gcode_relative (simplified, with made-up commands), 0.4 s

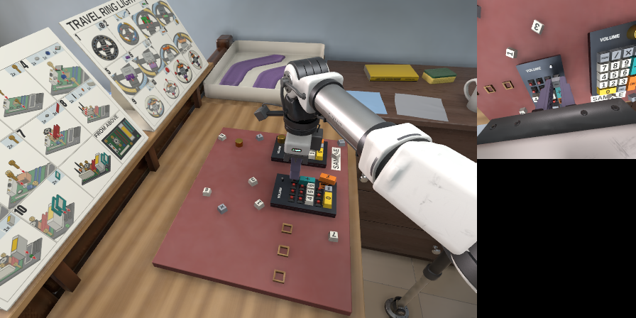R 633 5 939, 0 1 -100, 2 -100 -1, 15. Camera 606 467 1387, 25 -70 -67, -96 -29 -6

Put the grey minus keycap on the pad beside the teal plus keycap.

G91 G1 X-0.2 Y0.3 Z-7.9 A0.0 B0.0 C0.6 S0.1
